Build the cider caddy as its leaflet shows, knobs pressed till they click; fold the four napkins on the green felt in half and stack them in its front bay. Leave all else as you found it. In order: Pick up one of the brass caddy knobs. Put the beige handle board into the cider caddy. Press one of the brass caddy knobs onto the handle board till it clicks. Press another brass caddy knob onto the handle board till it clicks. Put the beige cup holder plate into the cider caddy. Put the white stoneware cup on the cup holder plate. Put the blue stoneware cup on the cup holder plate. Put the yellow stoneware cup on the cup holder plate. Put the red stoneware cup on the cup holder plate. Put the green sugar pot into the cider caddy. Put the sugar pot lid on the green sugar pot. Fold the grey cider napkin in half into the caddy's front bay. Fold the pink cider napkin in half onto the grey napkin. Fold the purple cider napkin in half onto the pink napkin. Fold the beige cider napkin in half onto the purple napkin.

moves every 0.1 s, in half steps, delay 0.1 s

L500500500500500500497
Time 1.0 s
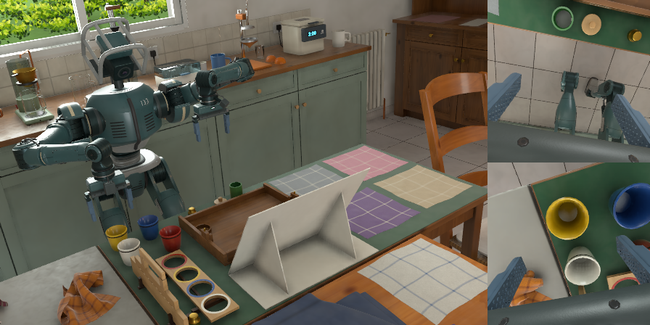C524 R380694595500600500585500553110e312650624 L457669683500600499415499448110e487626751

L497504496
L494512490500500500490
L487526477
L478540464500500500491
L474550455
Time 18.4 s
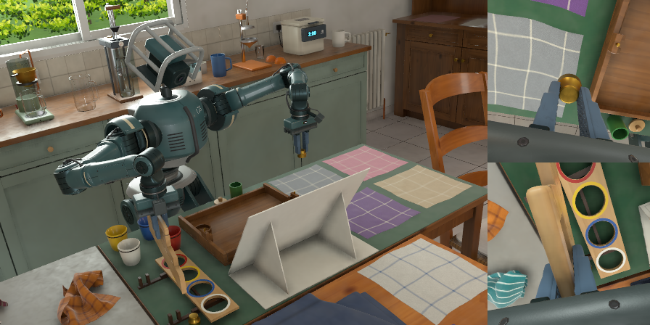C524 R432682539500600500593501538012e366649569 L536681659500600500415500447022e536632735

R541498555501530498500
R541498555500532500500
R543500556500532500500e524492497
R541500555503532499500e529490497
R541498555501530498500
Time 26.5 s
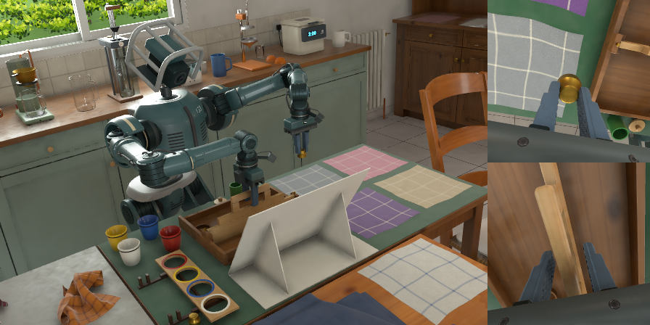C524 R489699613500600500556500417036e423649578 L536681659500600500415500447022e536632735

R500422500
R500432500
R500450500e499466506
R500472500e498478504
R500488500
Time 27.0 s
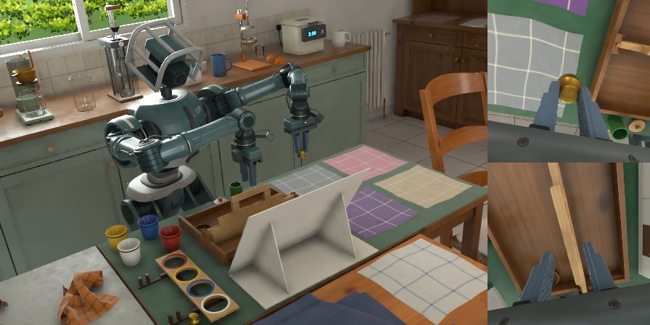C524 R489684613500600500556500417036e423641579 L536681659500600500415500447022e536632735

hold
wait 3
R500502500
hold
R500502500
hold
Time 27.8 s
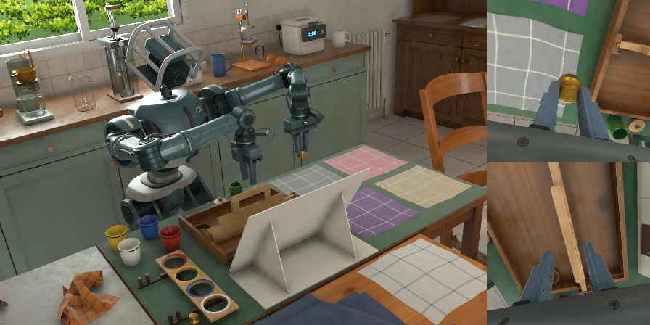C524 R489684613500600500556500417036e423640579 L536681659500600500415500447022e536632735

hold
hold
R494500490500496500500
R486500475500490500500
R474500455497484501500
R463500440497478501500
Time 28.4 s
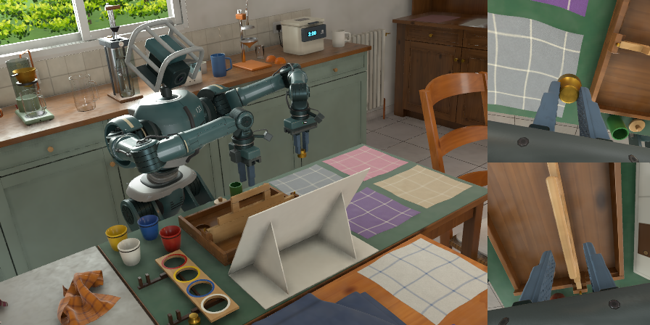C524 R487684609500600500560500420036e421640578 L536681659500600500415500447022e536632735

R459500431497472501500
R457500426496470503500
R456500423496470503500
R456500423496472503500
R456500425496472503500
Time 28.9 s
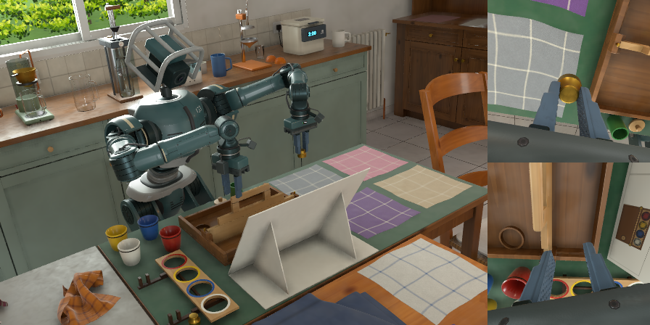C524 R474684587499600496581499441036e403643570 L536681659500600500415500447022e536632735

R457500426496470503500 L499500497
R457500426496470503500 L497502494
R456500425496472503500 L495504488
R456500425496472503500 L493508478
R458500424496470503500 L490512472500498500500
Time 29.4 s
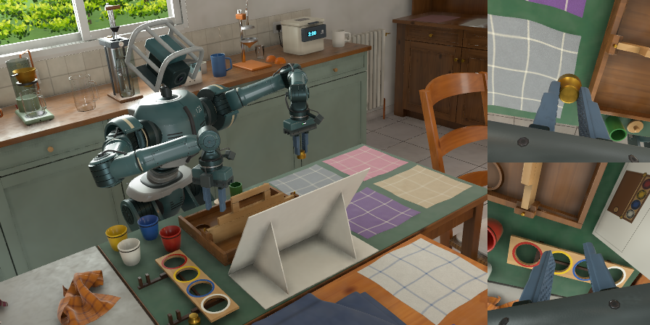C524 R464684569498600493593499462036e392645568 L535682657500600500415500447022e537632733

R460502425496470503500 L487512468
R462504426496470500500 L488512467
R468512427496470500500 L486512466500498500500
R477520427495470502500 L486512466
R485528429496468500500e487504500 L488512467
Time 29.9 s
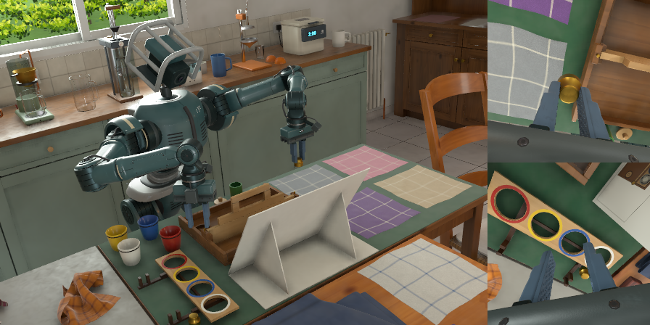C524 R453687547500599489600500493036e381647567 L531686647500600500416500446022e537632723

R490532432496468500500 L488512467498498499500
R491532430494468499500 L488512467
R493534431494468499500 L488512467
R491534430494468499500 L490510472
R490534432496468500497 L490508479500498500500
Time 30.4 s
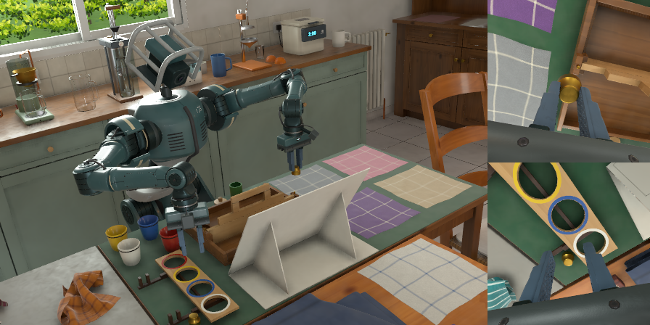C524 R451695530504599486598499520036e380649567 L528689639500600499417500445022e536633716

R492534433496468500500 L494506486
R492532433495468497500
R491532435495468497500 L499500497
R493528440496472500500
R496522455496480500500
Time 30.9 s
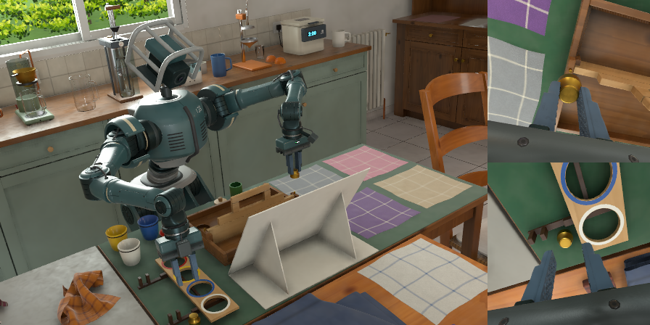C524 R448705510510598484587499550033e385654567 L527690637500600499417500444022e536633712

R497514471496486500500
R498506487
R500500496500498500500
hold
hold
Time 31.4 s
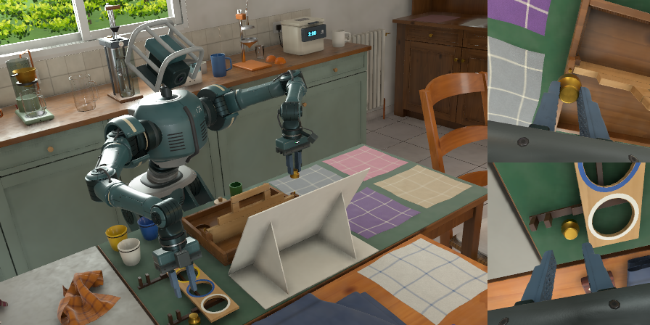C524 R448706506511598484583500555033e388655567 L527690637500600499417500444022e536633712

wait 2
R500508500 L500504500
R504516497 L500508500e498496499
R505528494 L500516500
R506538492 L498520499
R506546492 L497526501
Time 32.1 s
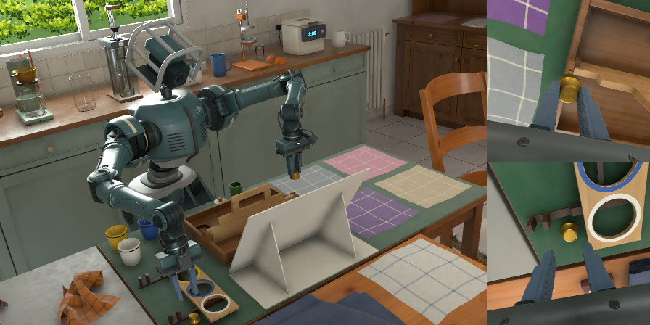C524 R449710505511598484583500555033e389656567 L527692636500600499417500444022e535633712

R505544494 L498526499
R505538496 L500528500
R503532495 L498528499
R502528496 L498526499
R501522498 L498524499
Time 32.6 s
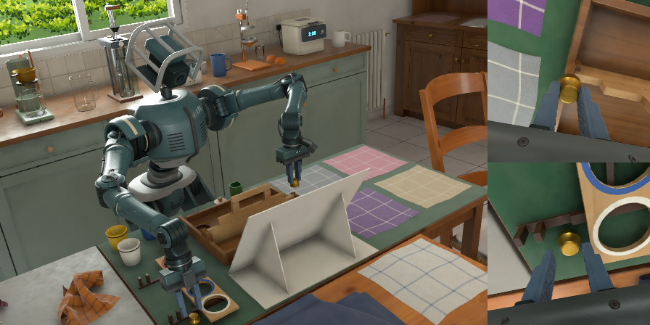C524 R450722504511598484583500555033e394662568 L527700636500600499417500444022e536637711

R500516500 L499518502
R500510500 L500510500
L500504500
hold
R500500500
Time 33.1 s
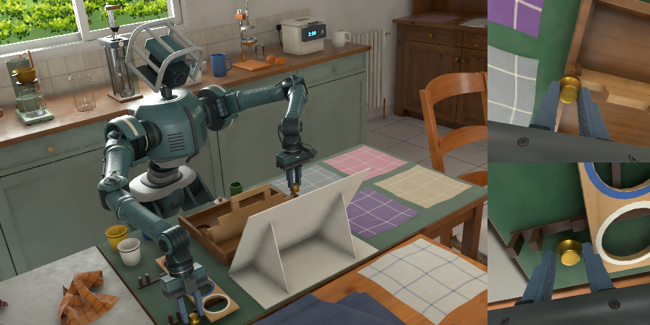C524 R450725503511598484583500555033e394663568 L527704636500600499417500444022e537638711

hold
R500500500500500500467
hold
hold
hold
hold
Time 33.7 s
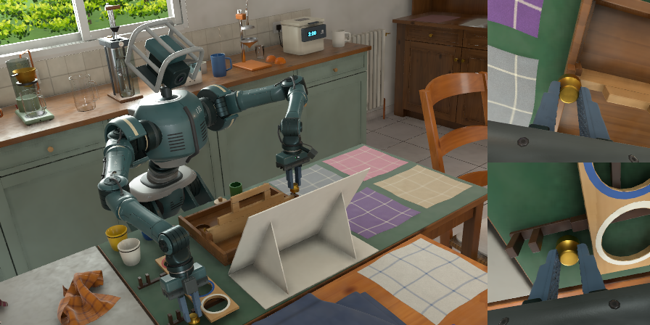C524 R450725503511598484583500555022e394663568 L527703636500600499417500444022e537638711

hold
L500500500
L500502500
L500506500
L500508500
L500508500
L500510500
L500514500
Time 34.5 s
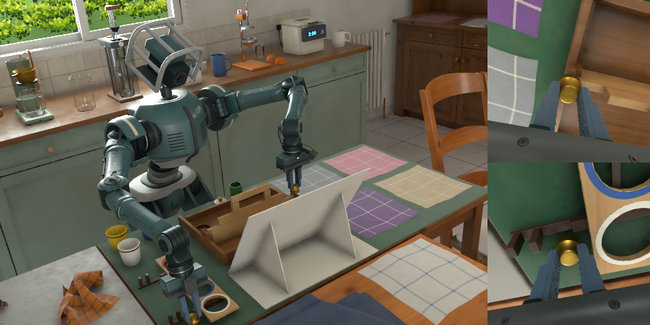C524 R450725503511598484583500555022e394663568 L527704636500600499417500444022e537639711

L500518500
L500522500
L500524500
L499526502
L499528502
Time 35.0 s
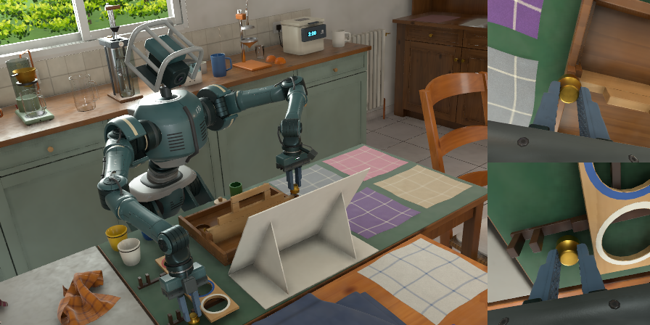C524 R450724504511598484583500555022e394663568 L527704636501600499417500444022e537639711

hold
hold
L499524502
L499520502
L499514502
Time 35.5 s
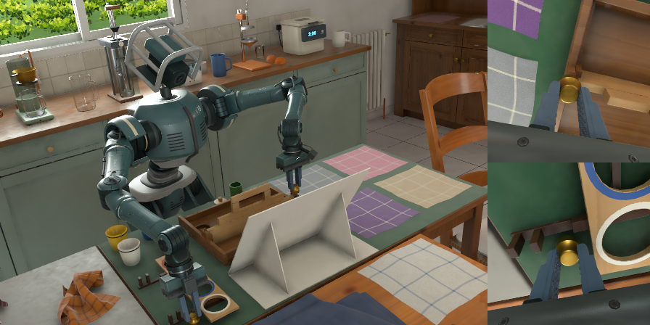C524 R450725504511598484583500555022e394663568 L527704636501600499417500444022e537639711

L499506502
L496500503
L496496503
L497494501
hold
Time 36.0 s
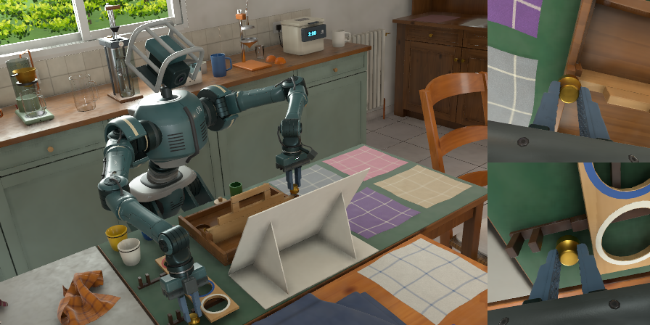C524 R450725503511598484583500555022e394663568 L526704636500600499417500444022e537639711

L500498500
hold
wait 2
L500500500498500499500
L500500500496500498500
L499500502493500496500
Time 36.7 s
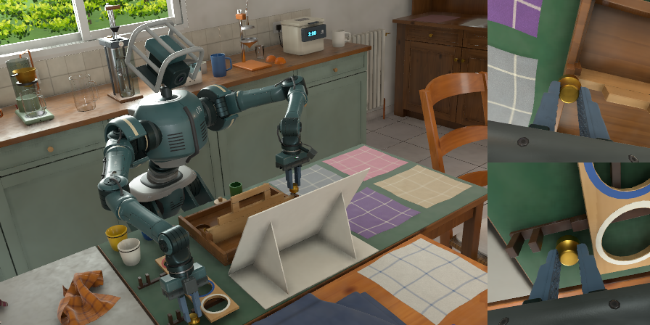C524 R450725503511598484583500555022e394663568 L526704636501600498417500444022e537639712

L499500502491500495500
L500502500493500496500
L500502500496500498500
L500504500498500499500e500494504
L500506500
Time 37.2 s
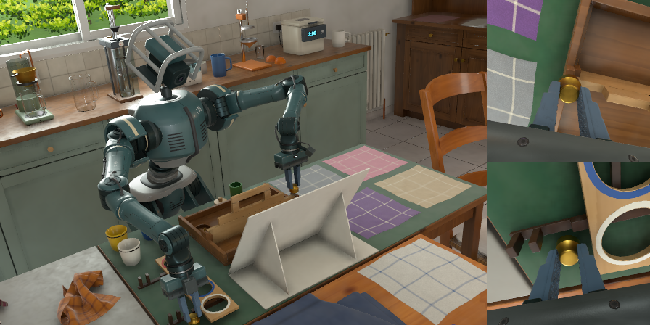C524 R450725503511598484583500555022e394663568 L526704637503600493417499444022e537638714

L500506500
L500508500
L498508499
L498504499
hold
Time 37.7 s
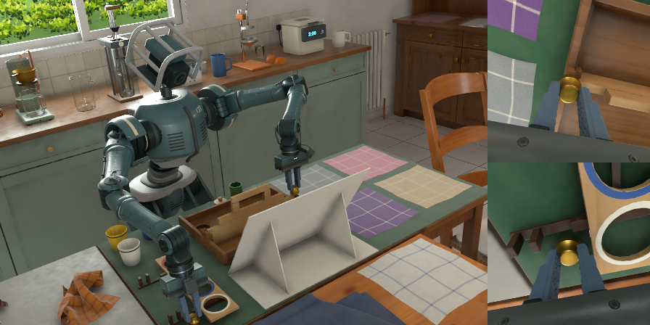C524 R450725503511598484583500555022e394663568 L526706637504600493417499444022e537639714

hold
L500502500
L500504500
L500508500
L500510500
L500512500
L500516500
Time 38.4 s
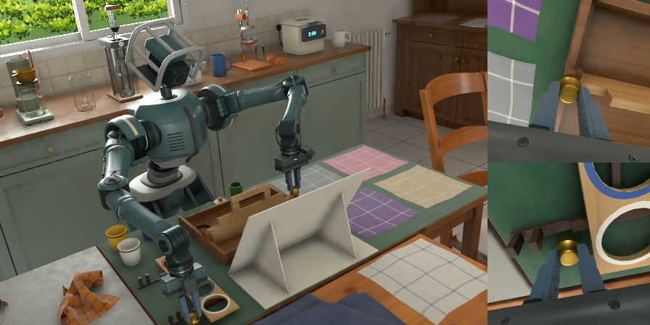C524 R450724504511598484583500555022e394663568 L526707637504600493417499444022e537639714

L500520500
L499524502
L499526502
L500528500
hold
hold
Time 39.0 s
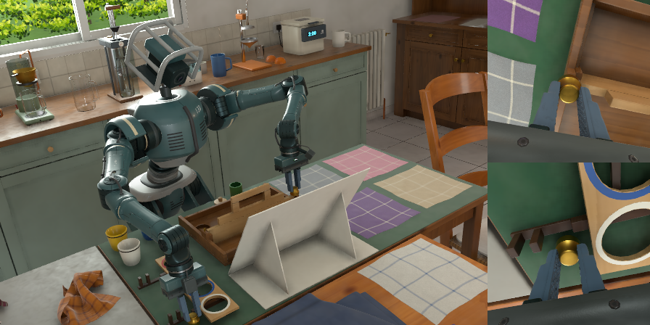C524 R450724504511598484583500555022e394663568 L527707637504600492417499444022e537639714

L499528502
L499530502
L500534500
L500538500
L500542500
L499546502
L499548502
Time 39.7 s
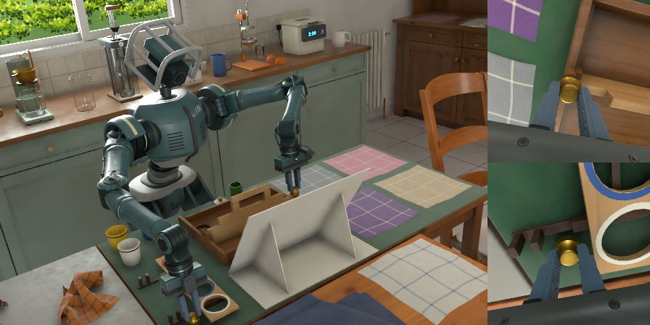C524 R450724504511598484583500555022e394663568 L527707637505600492417499444022e538640714

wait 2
L499546502
L500542500
L500534500
L500526500
L500518500
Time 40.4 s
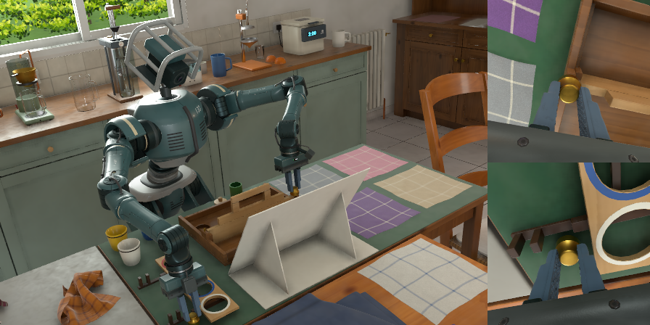C524 R450724504511598484583500555022e394663568 L527707637504600492417499444022e538640714

L500510500
L500504500
L500500500
L500498500
L500496500
hold
L500494500
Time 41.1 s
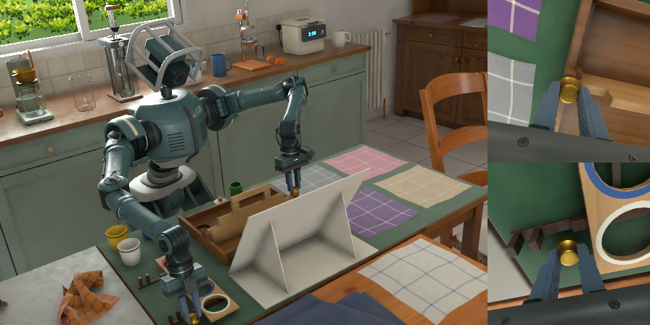C524 R450725503511598484583500555022e394663568 L527707637503600493417499444022e537640714

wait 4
L500496500498500499505
hold
L500496500500500500511
hold
hold
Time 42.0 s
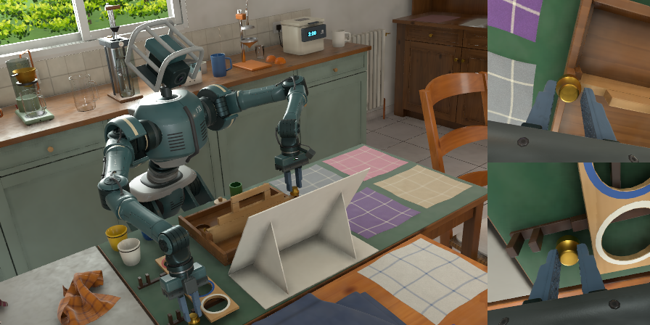C524 R450725503511598484583500555022e394663568 L527706636504600493417499444033e538639714

hold
L499492502500500500506
L501478503
L506462505
L512450511
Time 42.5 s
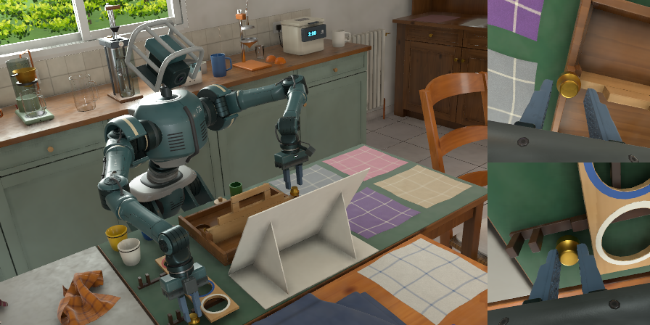C524 R450725503511598484583500555022e394663568 L527703637503600493417499444039e537639715

L521444524504502502500e497474523
L532448539505504503500
L538452549507504504500
L540456552507504504500
L535462545507502504500
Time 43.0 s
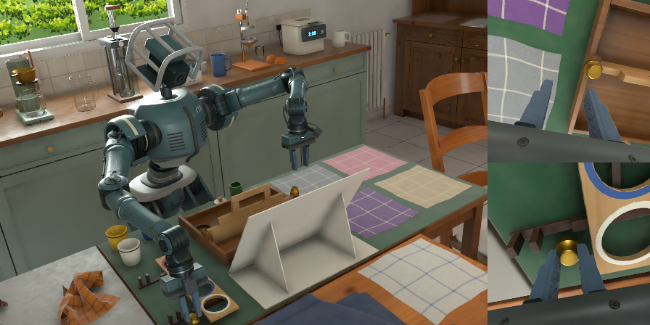C524 R450725503511598484583500555022e394663568 L536687648501600497415499447039e537633725

L524476533505502503500
L513486518
L505494507
hold
hold
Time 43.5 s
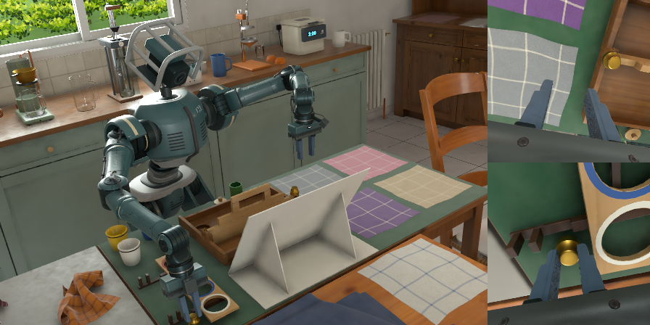C524 R450725503511598484583500555022e394663568 L539684652500600499415499447039e537633728

R500492500
R497482501
R497468501
R497458505
R499448515
R498444526
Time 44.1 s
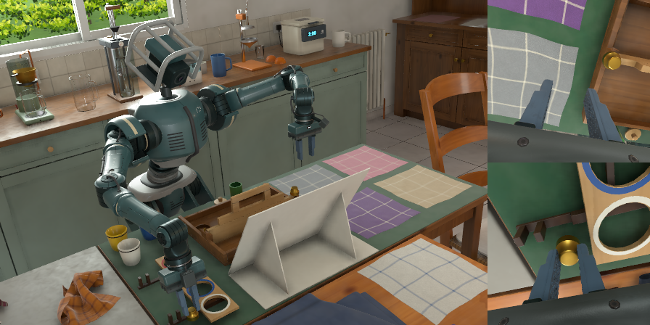C524 R450718504511598484583500555022e392660568 L539684652500600499415500447039e537633728

R496442538
R497442550
R496444559
R498452564
R501466572
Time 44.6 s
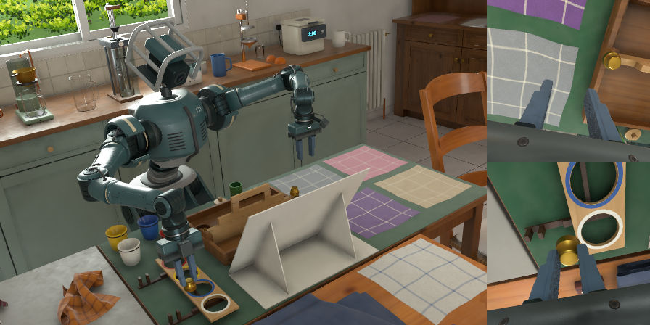C524 R449701517511598483583500555022e379653567 L539684652500600499415499447039e537633728

R504476579
R504484583
R506486584
R506488584
R505488586e487490502
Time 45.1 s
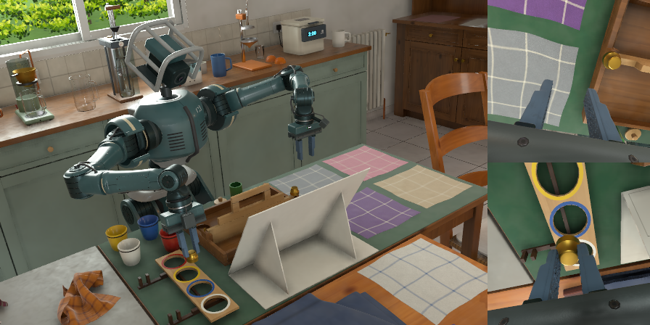C524 R450696536511598483583500555022e372652568 L539684652500600499415499447039e537633728

R505488586e487488502
R505488586 L500500500
R505490586502498501500
R506488584
R506488584
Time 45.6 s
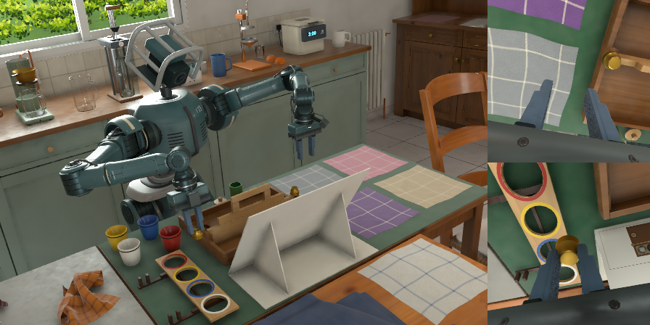C524 R451693562511598483583500556022e371649568 L539684652500600499415500447039e537633728

R507488582
R505494573
R504500563
R500506552
R499508540
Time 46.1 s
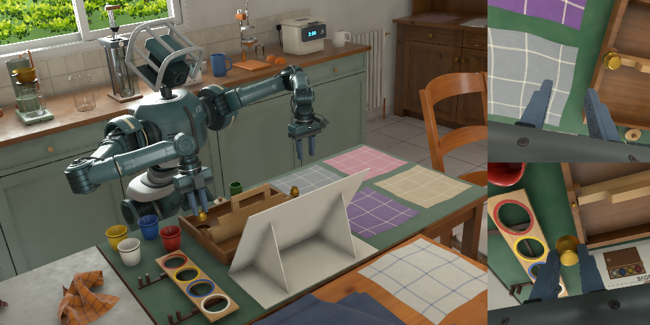C524 R452691582511598483583500556022e376648568 L539684652500600499415500447039e537633728

R501506528
R501504516
R500502509
hold
hold
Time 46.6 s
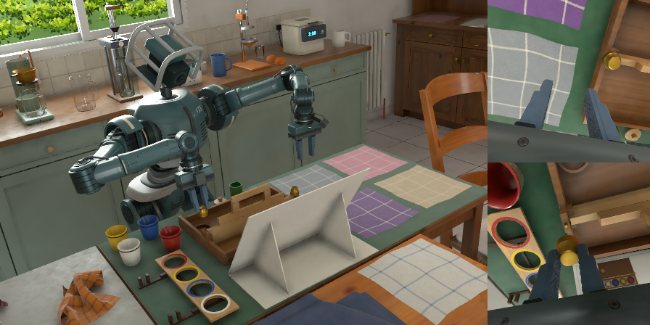C524 R452692588511598483583500556022e377648567 L539684652500600499415500447039e537633728

hold
R500504500
R500510500
R498518499
R498524499
R500528500
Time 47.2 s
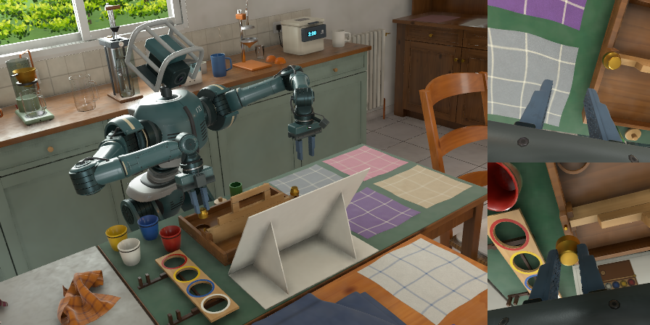C524 R452695587511598484583500556022e377650567 L539684652500600499415500447039e537633728

R500530500
R498528499
R498526499e496504500
R500520500
R500512500
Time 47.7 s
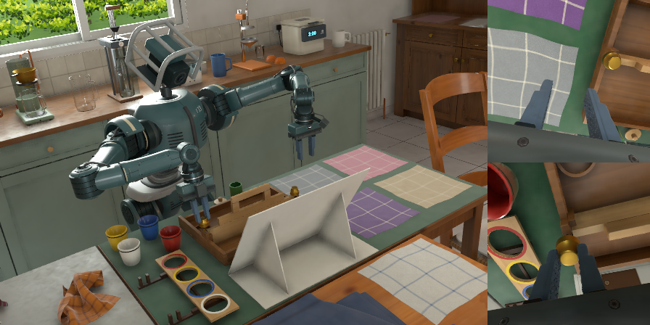C524 R452702587511598484583500556022e377652567 L539684652500600499415500447039e537633728

hold
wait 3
R500500500
R500502500
R499504502
R499504502
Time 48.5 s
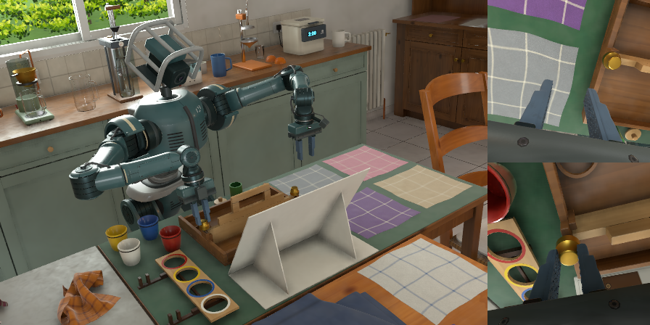C524 R452704587511598484583500556022e376652567 L539684652500600499415500447039e537633728

R500504500
R500506500
R500506500
R500504500
R500504500
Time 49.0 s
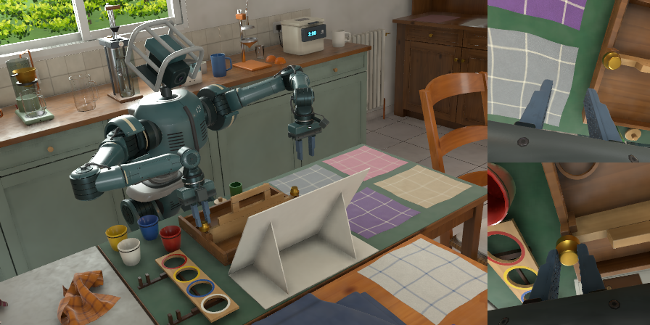C524 R452706588511598484583500556022e376653567 L539684652500600499415500447039e537633728

hold
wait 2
R500502500
R500504500
R500508500
R500510500
